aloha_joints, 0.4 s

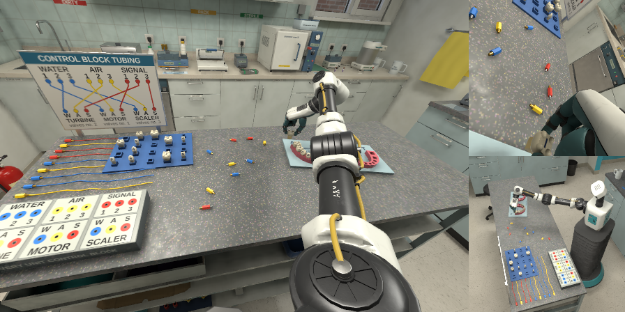R joints 66 69 35 65 -96 -80, 377 -746 980, 8 -15 -99, 87 50 -1, 13, tips 16 27 124, 15 64 125, 6 45 63, -10 43 55, -22 42 50. Torso joints 276. Base. Head -46 35. Camera 99 -69 1385, 51 -58 -63, -71 -70 6
[1.155, 1.198, 0.607, 1.129, -1.673, -1.392, 0.14, 0.016, 0.027, 0.124, 0.015, 0.064, 0.125, 0.006, 0.045, 0.063, -0.010, 0.043, 0.055, -0.022, 0.042, 0.050, 0.276, 0.000, 0.000, 0.000, -0.799, 0.618]

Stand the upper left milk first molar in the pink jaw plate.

[1.154, 1.197, 0.613, 1.129, -1.674, -1.388, 0.00, 0.017, 0.044, 0.120, 0.018, 0.048, 0.120, 0.006, 0.045, 0.063, -0.010, 0.043, 0.056, -0.022, 0.042, 0.050, 0.276, -0.062, -0.040, -0.042, -0.799, 0.618]
